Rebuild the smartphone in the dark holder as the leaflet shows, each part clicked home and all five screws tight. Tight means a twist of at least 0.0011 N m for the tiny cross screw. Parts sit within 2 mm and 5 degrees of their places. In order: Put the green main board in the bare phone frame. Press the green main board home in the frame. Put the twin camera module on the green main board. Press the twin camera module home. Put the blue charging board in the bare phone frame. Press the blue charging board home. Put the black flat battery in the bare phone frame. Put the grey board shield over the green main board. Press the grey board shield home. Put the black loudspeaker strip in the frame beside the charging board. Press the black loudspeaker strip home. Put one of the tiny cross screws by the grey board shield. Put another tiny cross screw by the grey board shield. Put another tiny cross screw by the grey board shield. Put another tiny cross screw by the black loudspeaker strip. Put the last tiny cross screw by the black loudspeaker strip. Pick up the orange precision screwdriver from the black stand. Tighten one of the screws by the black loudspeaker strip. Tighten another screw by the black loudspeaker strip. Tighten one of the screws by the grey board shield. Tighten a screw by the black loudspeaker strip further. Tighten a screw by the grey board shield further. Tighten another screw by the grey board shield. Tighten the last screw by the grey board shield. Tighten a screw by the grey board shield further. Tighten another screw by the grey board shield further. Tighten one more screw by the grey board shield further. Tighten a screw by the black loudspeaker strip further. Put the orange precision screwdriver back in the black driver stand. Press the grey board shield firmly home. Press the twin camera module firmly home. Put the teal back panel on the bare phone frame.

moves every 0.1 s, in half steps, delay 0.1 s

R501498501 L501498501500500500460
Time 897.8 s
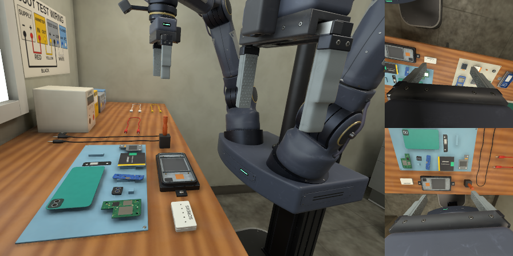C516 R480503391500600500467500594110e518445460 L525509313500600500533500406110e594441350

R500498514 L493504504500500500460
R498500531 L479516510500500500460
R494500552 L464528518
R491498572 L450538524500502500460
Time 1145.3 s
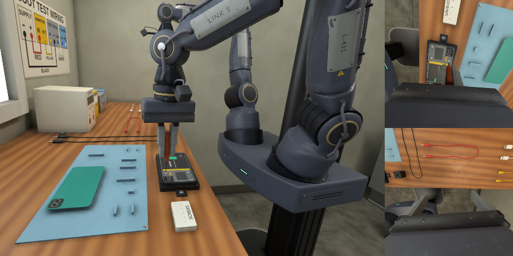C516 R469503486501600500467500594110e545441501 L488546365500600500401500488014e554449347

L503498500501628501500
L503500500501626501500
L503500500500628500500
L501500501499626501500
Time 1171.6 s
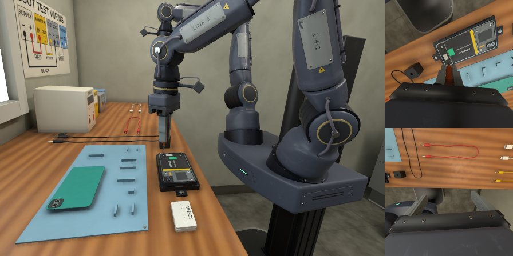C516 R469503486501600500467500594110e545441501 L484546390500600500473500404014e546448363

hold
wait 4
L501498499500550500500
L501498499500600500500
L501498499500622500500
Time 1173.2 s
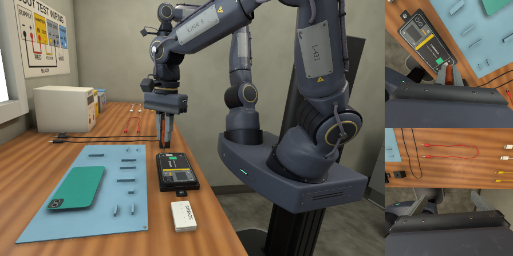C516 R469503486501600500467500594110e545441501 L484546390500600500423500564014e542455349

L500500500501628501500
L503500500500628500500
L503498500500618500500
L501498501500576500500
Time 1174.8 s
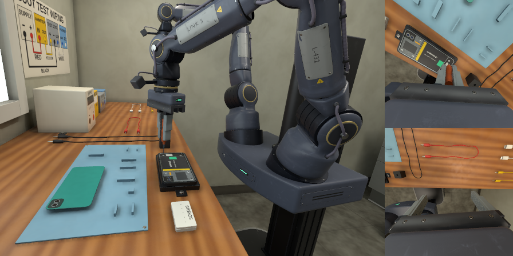C516 R469503486501600500467500594110e545441501 L484545390500600500418500557014e543453350

L501498499500374500500
L503498500500372500500
L503498500500372500500
L503498500500372500500
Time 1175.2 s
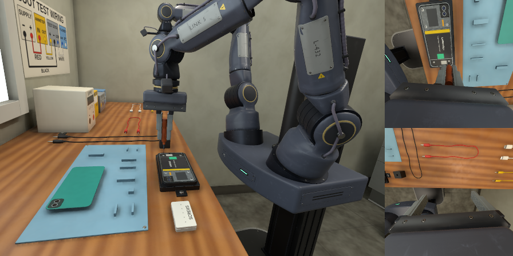C516 R469503486501600500467500594110e545441501 L484545389500600500404500472014e545450356

L503498500500374500500
L503500500500372500500
L503500500499372501500
L503498500500372500500
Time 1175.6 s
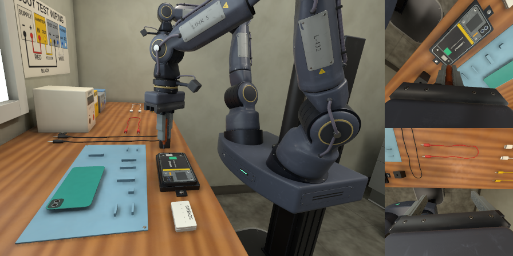C516 R469503486501600500467500594110e545441501 L484545389500600500462500407014e546448362

L503498500500374500500
L503498500500374500500
L503500500500376500500
L501498501500376500500
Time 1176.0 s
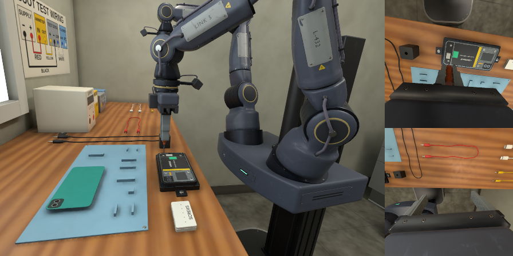C516 R469503486501600500467500594110e545441501 L484545390500600500549500413014e548446369

L501498501500376500500
L501498501499374501500
L501498499500372503500
L501500499501374501500
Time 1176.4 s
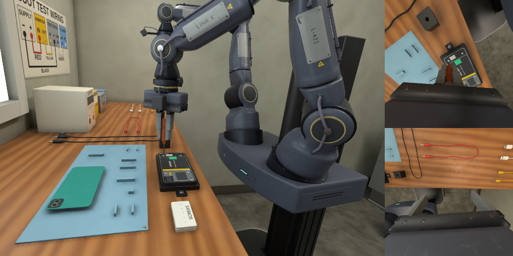C516 R469503486501600500467500594110e545441501 L484545390500600500599500483014e549445377

L501500499500374500500
L501498499500376500500
L501498499500376500500
L501500499500376500500
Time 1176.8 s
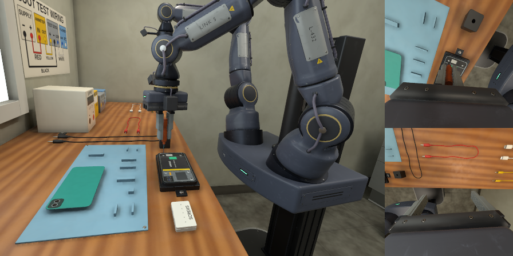C516 R469503486501600500467500594110e545441501 L484545390500600500575500567014e550445386

L501500499500384500500
L503500500499424501500
L503500500499468501500
L503500500500494500500
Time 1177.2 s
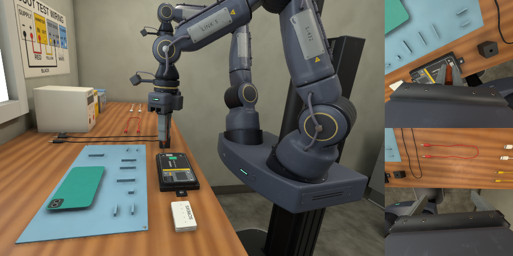C516 R469503486501600500467500594110e545441501 L483545390500600500528501596014e550445393

hold
hold
L501500499
L501502499500508500500
L501502499500550500500
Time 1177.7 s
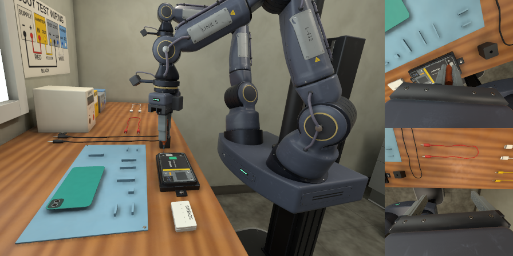C516 R469503486501600500467500594110e545441501 L483545390500600500528500596014e550446393

L501500499500596500500
L503498497500620500500
L504498499500626500500
L504498499500626500500
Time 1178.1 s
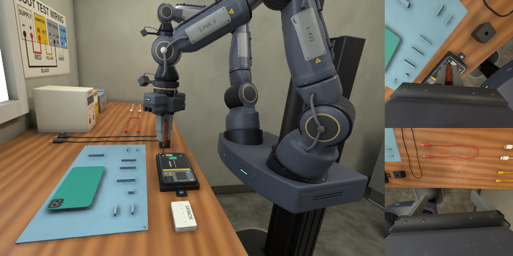C516 R469503486501600500467500594110e545441501 L483546390500600500581500559014e549445384

L503498500501628501500
L503500500501626499500
L503500500500626500500
L503498500500626500500
